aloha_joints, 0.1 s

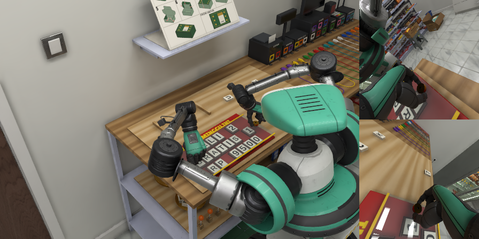R joints 134 42 -123 112 98 -108 166, 453 -241 891, 1 1 -100, -26 -97 -1, 14, tips 14 27 124, 15 67 125, 7 45 63, -10 42 56, -22 42 51. L joints 119 28 -109 88 125 -111 -146, 452 137 889, -1 0 -100, 91 -41 -1, 14, tips 18 -26 124, 15 -66 125, 7 -45 63, -10 -43 56, -22 -42 51. Torso joints 163. Base. Camera -317 776 1898, 62 -48 -62, -64 -77 -5
[2.081, 0.490, -1.904, 1.535, 2.183, -1.936, -2.545, 0.15, 0.018, -0.026, 0.124, 0.015, -0.066, 0.125, 0.007, -0.045, 0.063, -0.010, -0.043, 0.056, -0.022, -0.042, 0.051, 2.341, 0.734, -2.140, 1.953, 1.715, -1.880, 2.891, 0.15, 0.014, 0.027, 0.124, 0.015, 0.067, 0.125, 0.007, 0.045, 0.063, -0.010, 0.042, 0.056, -0.022, 0.042, 0.051, 0.163, 0.000, 0.000, 0.000]

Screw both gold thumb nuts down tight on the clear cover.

[2.086, 0.488, -1.908, 1.543, 2.172, -1.937, -2.542, 0.18, 0.017, -0.022, 0.124, 0.015, -0.069, 0.125, 0.007, -0.044, 0.063, -0.010, -0.043, 0.056, -0.021, -0.042, 0.051, 2.340, 0.734, -2.139, 1.952, 1.716, -1.882, 2.886, 0.18, 0.015, 0.023, 0.124, 0.015, 0.070, 0.125, 0.007, 0.044, 0.063, -0.010, 0.042, 0.056, -0.021, 0.042, 0.051, 0.163, 0.000, 0.000, 0.000]
